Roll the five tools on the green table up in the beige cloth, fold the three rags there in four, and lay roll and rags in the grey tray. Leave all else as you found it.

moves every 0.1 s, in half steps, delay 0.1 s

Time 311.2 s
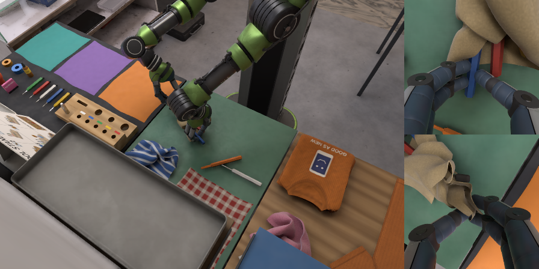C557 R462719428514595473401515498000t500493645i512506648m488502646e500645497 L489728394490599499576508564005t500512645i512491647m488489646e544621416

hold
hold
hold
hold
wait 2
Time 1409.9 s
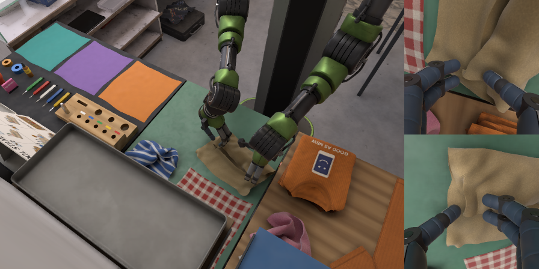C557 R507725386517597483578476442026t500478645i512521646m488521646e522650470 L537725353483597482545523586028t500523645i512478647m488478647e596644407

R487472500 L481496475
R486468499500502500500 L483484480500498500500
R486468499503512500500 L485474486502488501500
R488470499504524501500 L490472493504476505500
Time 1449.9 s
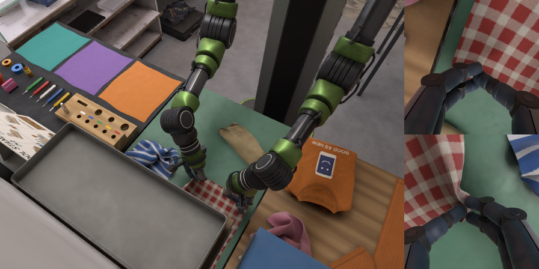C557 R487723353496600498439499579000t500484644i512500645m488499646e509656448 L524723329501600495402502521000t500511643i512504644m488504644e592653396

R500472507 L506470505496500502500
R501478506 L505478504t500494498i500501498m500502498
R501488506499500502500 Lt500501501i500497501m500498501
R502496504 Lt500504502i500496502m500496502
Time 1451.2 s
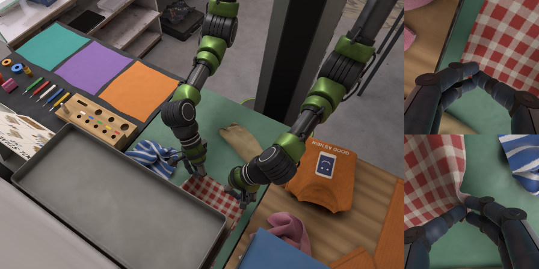C557 R487720354495600496439500579000t500484644i512500645m488499646e510657451 L524720330500600494403502522002t500513643i512494645m488494645e594654398

R502502501 L497504508
R502504501 L498504506503504500500
L498504506504504498500
R500502503 L498504506504506498500
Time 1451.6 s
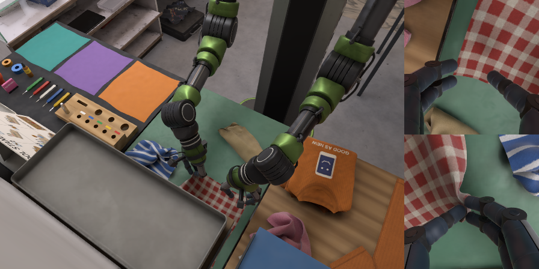C557 R487721354495600496439500579000t500484644i512500645m488499646e510657451 L524721331501600495403502525039t500529645i512473646m488473646e593654397

R500502503 L498504506502506497500
L498504506501506498500
R502502501 L498502506501504498500
R502502501 L498504506503504500500
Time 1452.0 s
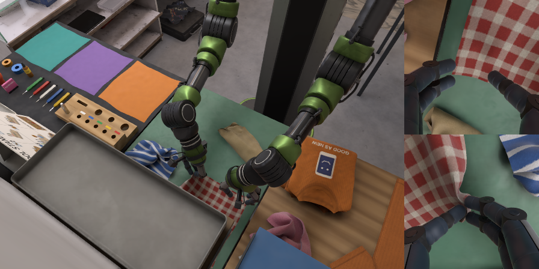C557 R487721354495600496439500579000t500484644i512500645m488499646e510657451 L523722332502600496404503528040t500529645i512472646m488472646e592653396

R502502501 L498504506503506500500
L499504504503506500500
R500502503 L499502504501506498500
R502502504 L499502504501504498500
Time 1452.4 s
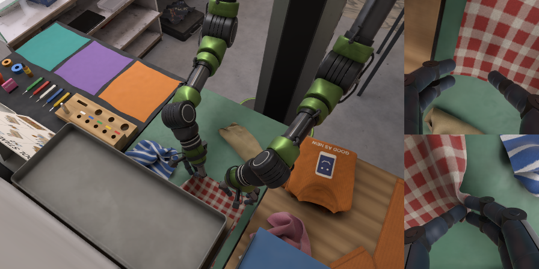C557 R487722354495600496439500579000t500484644i512500645m488499646e510657451 L523723332503600498405503532040t500529645i512472646m488472646e591652395

R502502504 L498502506
L499504504
R502500501 L499504504
R502502501 L499504504
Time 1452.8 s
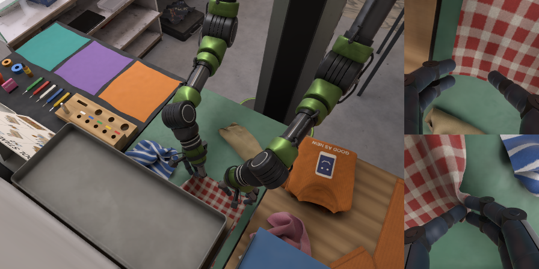C557 R487722355495600496439500579000t500484644i512500645m488499646e510658451 L522723333504600498406504533040t500529645i512472646m488472646e590652395

R502502501 L499504504
L499504504
R502500501 L499504504
R500502503
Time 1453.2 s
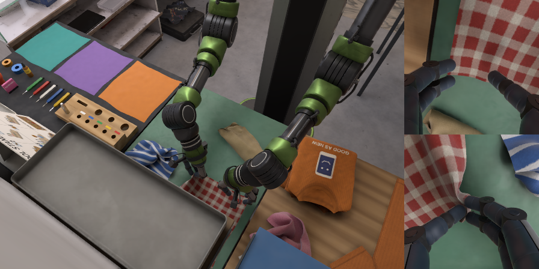C557 R487723354495600496439500579000t500484644i512500645m488499646e510657451 L522725333504600498406504533040t500529645i512472646m488472646e590652395

L499502504
L500502503
R502500501 L500504503
L499504502
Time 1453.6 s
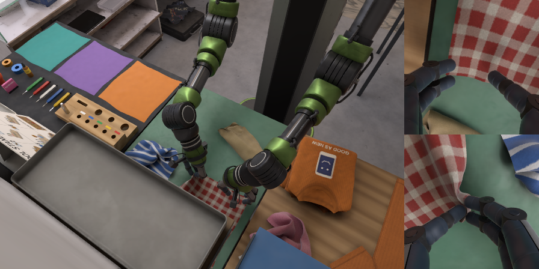C557 R487723355495600496439500579000t500484644i512500645m488499646e510658451 L522725334504600498406504533040t500529645i512472646m488472646e590652395

R502502501 L499504502
L499504504
hold
L500502503
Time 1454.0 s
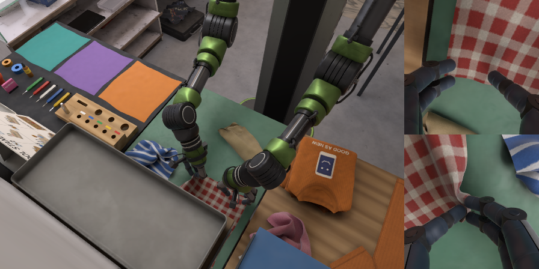C557 R487724355495600496439500579000t500484644i512500645m488499646e510657451 L521726334503600498406504533040t500529645i512472646m488472646e590652395

L502502501
R502500501
hold
hold
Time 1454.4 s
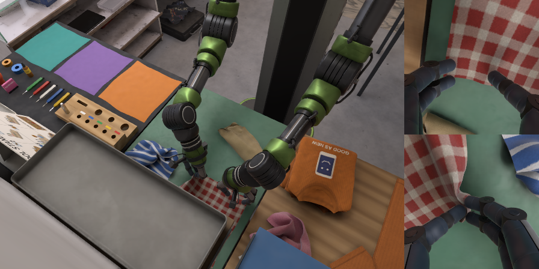C557 R487724355495600496439500579000t500484644i512500645m488499646e510657451 L521727334503600498406504533040t500529645i512472646m488472646e590652395

hold
R500498503 L500506503
L500512503
L500518503
L502516501
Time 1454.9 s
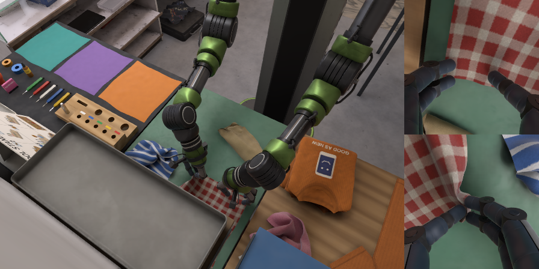C557 R487724355495600496439500579000t500484644i512500645m488499646e510657451 L521728334504600498406504533040t500529645i512472646m488472646e589651394

L502510501
hold
L503506502501500498500
hold
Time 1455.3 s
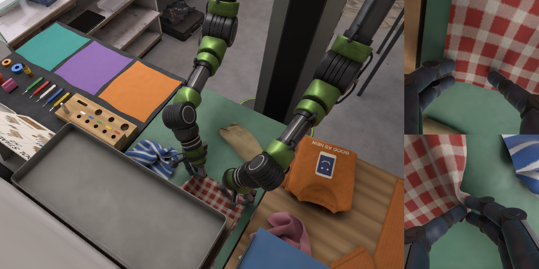C557 R487724355495600496439500579000t500484644i512500645m488499646e510657451 L521729334503600498406503533039t500529645i512472646m488472646e589651394

Lt500501501
hold
L503506502t500497501i500504500m500504500
Lt500496500
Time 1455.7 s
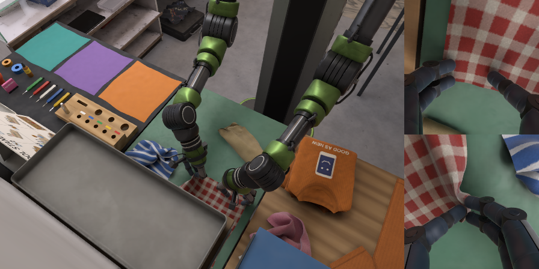C557 R487724355495600496439500579000t500484644i512500645m488499646e510657451 L521729334503600499406503533038t500528645i512473646m488473646e589651394

L502506501t500496500i500504500m500504500
Lt500496500i500504500m500504500
L503506502t500496500i500504500m500504500
Li500504500m500504500
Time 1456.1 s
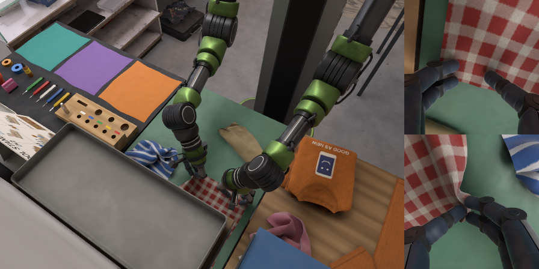C557 R487724355495600496439500579000t500484644i512500645m488499646e510657451 L521729334503600499406503533028t500523645i512478646m488478646e589651394

Lt500497500i500504500m500504500
Lt500497501i500504501m500504501
Lt500497501i500504500m500504500
Lt500497501i500505500m500505500
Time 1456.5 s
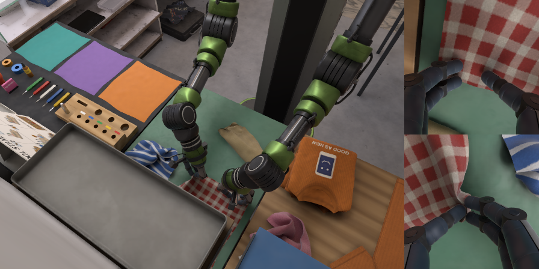C557 R487724355495600496439500579000t500484644i512500645m488499646e510657451 L521729334503600499406503533021t500520645i512482647m488482647e589651394

Lt500496501i500506500m500505500
Lt500496500m500505500
Lt500498500i500505500m500505500
Lt500501500i500506500m500505500
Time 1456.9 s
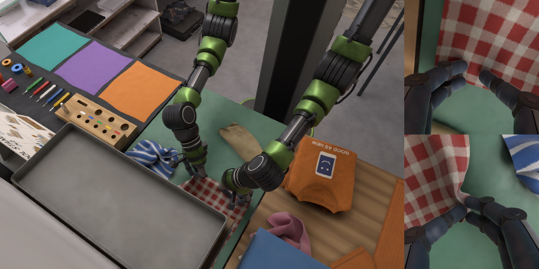C557 R487724355495600496439500579000t500484644i512500645m488498646e510657451 L520729334503600499406503533013t500517645i512488647m488487647e589651394

Li500506500m500505500
Li500506500m500505500
Li500506500m500505500
Li500506500m500506500
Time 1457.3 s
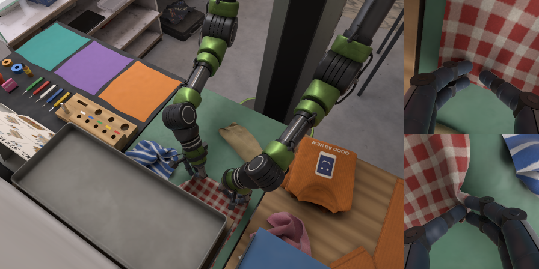C557 R487724355495600496439500579000t500484644i512500645m488499646e510657451 L521729334503600499406503533009t500518645i512493647m488492647e589651394

Li500506500m500506500
Lm500506499
Lt500497499i500503498m500503498
Lt500490497i500507496m500507496
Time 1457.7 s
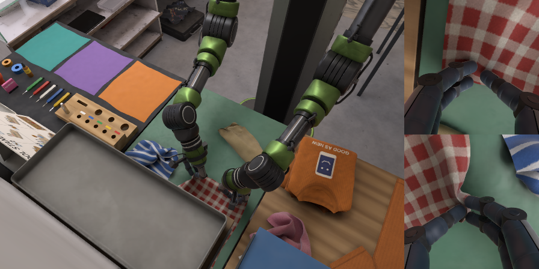C557 R487724355495600496439500579000t500484644i512500645m488499646e510657451 L521729334503600499406503533004t500519645i512499647m488497647e589651394

Lt500485495i500511494m500510495
Lt500486495m500509496
Li500507497
Lt500506502i500496502m500497503
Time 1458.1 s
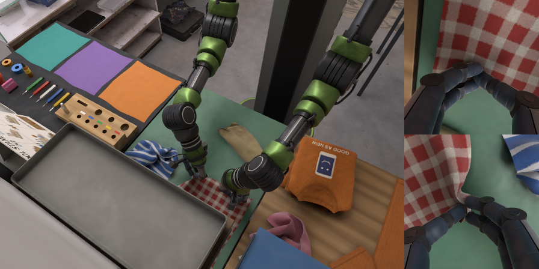C557 R487724355495600496439500579000t500484644i512500645m488498646e510657451 L521730334503600499406504533000t500511643i512504644m488503643e589651394

Lt500500501i500499501m500498502
Lt500495498i500503498m500502499
L500502503t500489496i500507496m500506497
Li500508496
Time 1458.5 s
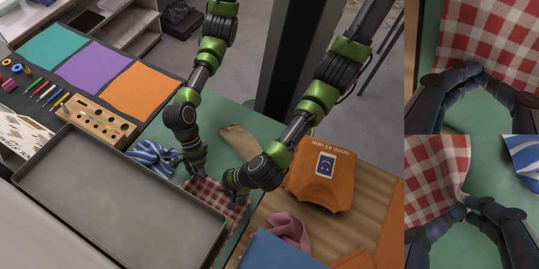C557 R487724355495600496439500579000t500484644i512500645m488498646e510657451 L521730334503600499406504533000t500511643i512504644m488503644e589651394

hold
L500500503
L498500503t500491496
hold
hold
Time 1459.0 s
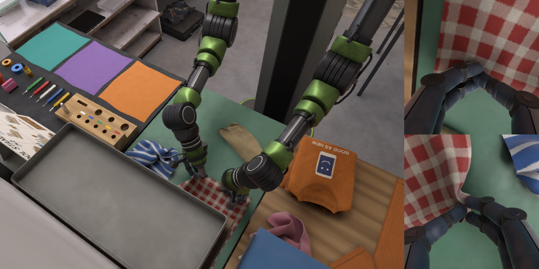C557 R487724355495600496439500579000t500484644i512500645m488498646e510657451 L520730334504600499406504533000t500510643i512504644m488504644e588650394

L500500503
L500500503
L498500503
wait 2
L500500503
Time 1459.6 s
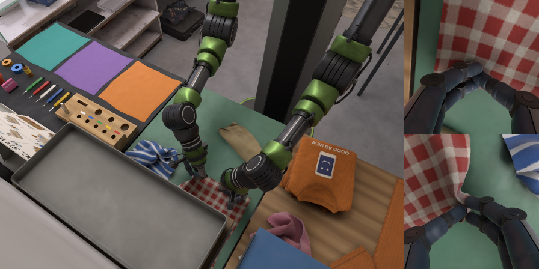C557 R487724355495600496439500579000t500484644i512500645m488498646e510657451 L520730335504600499406504533000t500510643i512504644m488504644e588650394

L499500504
hold
L499500502
hold
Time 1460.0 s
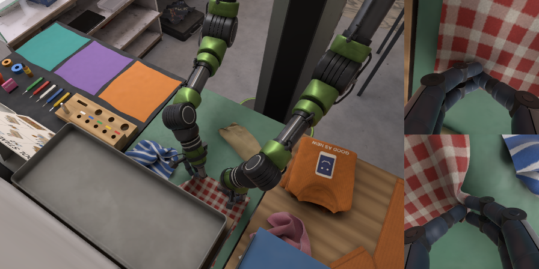C557 R487724355495600496439500579000t500484644i512500645m488498646e510657451 L519730335504600499406504533000t500510643i512504644m488504644e588650394

hold
hold
R500494503 L503490502497500500500
R502490504 L505480504496500502500
R501488506 L506472505495500504500
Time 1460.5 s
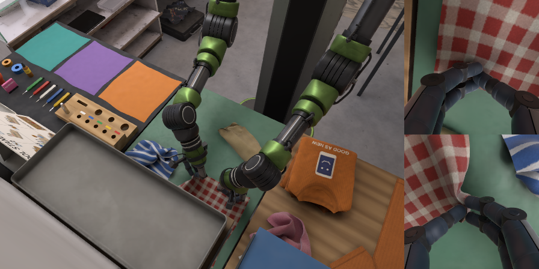C557 R487724355495600496439500579000t500484644i512500645m488498646e510658451 L519729335504600498406504533000t500510643i512504644m488504644e588651395

R501486506 L508468503495500504500m500506497
R501486506 L509468504495500504500
R502486504 L508466503
R500486503 L508468503496500502500
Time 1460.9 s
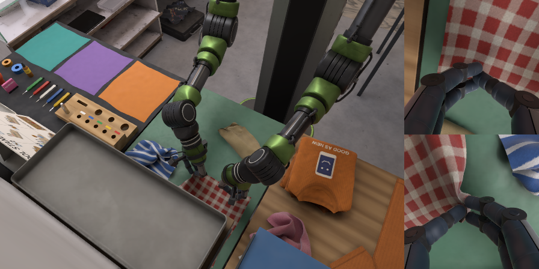C557 R487721355495600496439500579000t500484644i512500645m488498646e511658452 L520724335501600495406503533000t500510643i512504644m488504644e592654398

R499486504 L508470503496500502500i500504497m500504497
L505478504496500502500i500503497
hold
Lt500497499i500499499m500500499
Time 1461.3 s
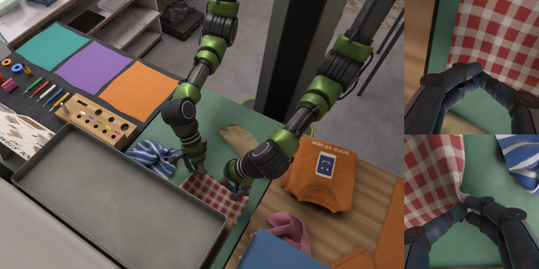C557 R487720356495600496439500579000t500484644i512500645m488498646e511658453 L521720335500600493406503533000t500510643i512503644m488503644e593655400

Lt500503502i500495502m500496502
Li500496502m500496502
R502498501
hold
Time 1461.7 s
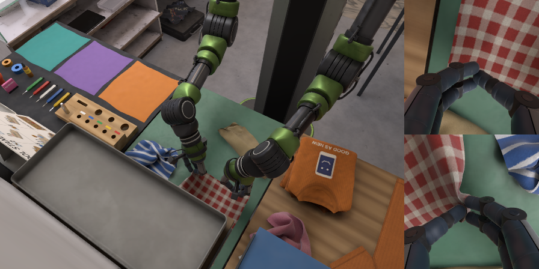C557 R487720356495600496439500579000t500484644i512500645m488498646e511658453 L521720336500600493406503533000t500512644i512499646m488499646e593655400

Lt500496498i500503498m500503498
R503498502 Lt500490495i500507496m500507496
Lt500489495i500508496m500508496
Lt500494498i500505498m500505498
Lt500502501i500500501m500500501
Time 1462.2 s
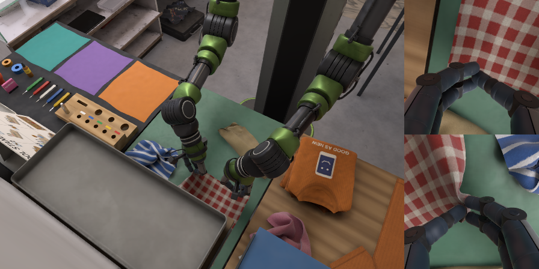C557 R487719356495600496439500579000t500484644i512500645m488498646e511658453 L521720336500600493406503533000t500509643i512501644m488501644e593655400

Lt500504502i500497501m500497501
hold
L502500501t500504501i500496501m500496501
R502500501 L502502501t500509501i500487502m500487502
R502502501 L502504501503500500500t500515501i500477501m500477501
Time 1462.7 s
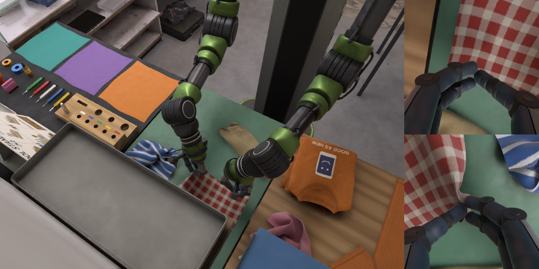C557 R487720356495600496439500579000t500484644i512500645m488498646e511658453 L521720336500600493406503533000t500513644i512498646m488498646e593655400

L503506500t500515501i500476501m500476501
R502502501 L503506500503500500500
R502502501 L502506501503500500500i500491500m500491500
R502502501 L502504501
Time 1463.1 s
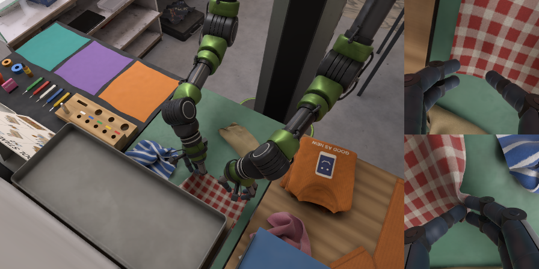C557 R487720356495600496439500579000t500484644i512500645m488498646e511658453 L522721335501600494406502533037t500528646i512474647m488474647e593654399

R502502501 L503504502503500500500
R502502501 L503504502503500500500
R502502501 L502504501
R502502501 L502504501503500500500
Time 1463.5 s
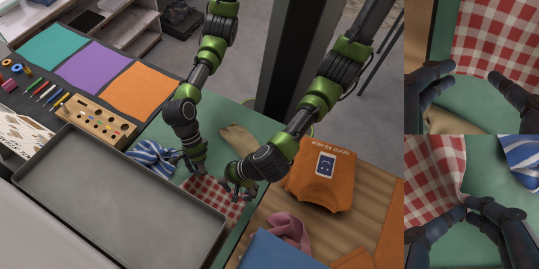C557 R487721356495600496439500579000t500484644i512500645m488498646e511658453 L522722335501600496406502533040t500529646i512472647m488472647e592654398

R502502501 L502504501
R502502501 L502504501503500500500
R502502501 L502504501503500500500
L502504501
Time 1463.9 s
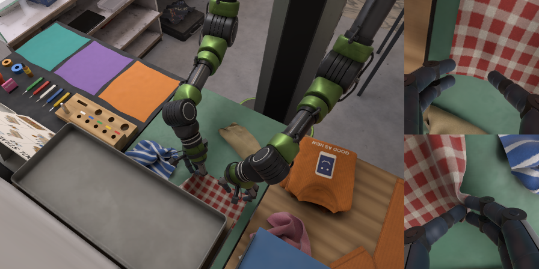C557 R487721356495600496439500579000t500484644i512500645m488498646e511658452 L522723335501600497406502533040t500529646i512472647m488472647e592654398

R502502501 L502506501503500500500
hold
R502502501 L502504501
L500504503
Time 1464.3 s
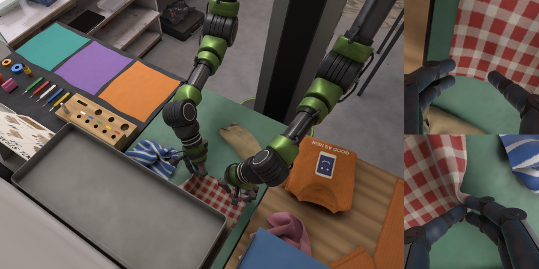C557 R488722356495600496439500579000t500484644i512500645m488498646e511658452 L522724335501600499406502533040t500529646i512472647m488472647e591653397

R502500501 L500504503
R502500501 L500504503
R503502500 L502504501
L502504501
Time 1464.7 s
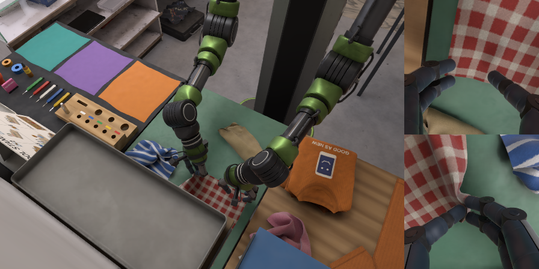C557 R488722356495600496439500579000t500484644i512500645m488498646e511658452 L522725335501600499406502533040t500529646i512472647m488472647e591653396

L502504501
R502500501
L500502503
R502502501 L500502503
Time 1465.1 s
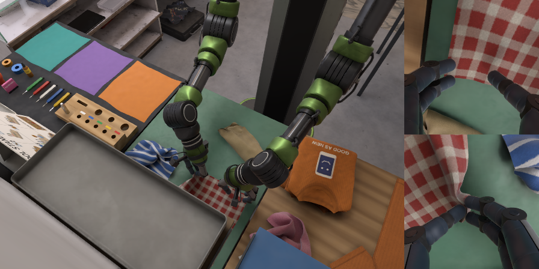C557 R488723355495600496439500579000t500484644i512500645m488498646e511658452 L522726335501600499406502533040t500529646i512472647m488472647e591653396

L502504504
R502502501 L503504502
L503504502
L502504501
